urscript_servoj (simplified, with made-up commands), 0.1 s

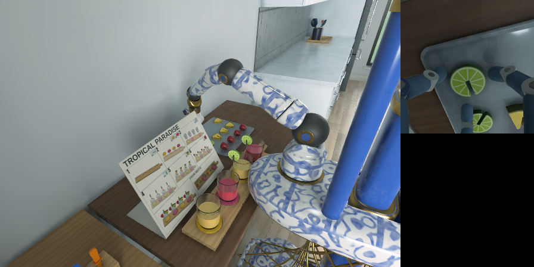R joints 3 59 -21 72 22 53 108, 620 -142 29, 0 0 -100, -71 -70 0, 62, tips 0 -39 147, 34 19 147, -34 19 147. Torso joints 592. Base. Camera 2 724 691, 48 -71 -52, -84 -54 -4
servoj([0.0443, 1.0257, -0.3594, 1.2539, 0.3835, 0.9275, 1.8879])
rq_move(144)
set_thumb([0.000, -0.039, 0.147])
set_index([0.034, 0.019, 0.147])
set_middle([-0.034, 0.019, 0.147])
set_torso([0.592])
set_base([0.000, 0.000, 0.0000])

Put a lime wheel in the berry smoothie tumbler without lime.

servoj([0.0462, 1.0416, -0.3548, 1.2550, 0.3887, 0.9082, 1.8844])
set_index([0.033, 0.019, 0.147])
set_middle([-0.033, 0.019, 0.147])
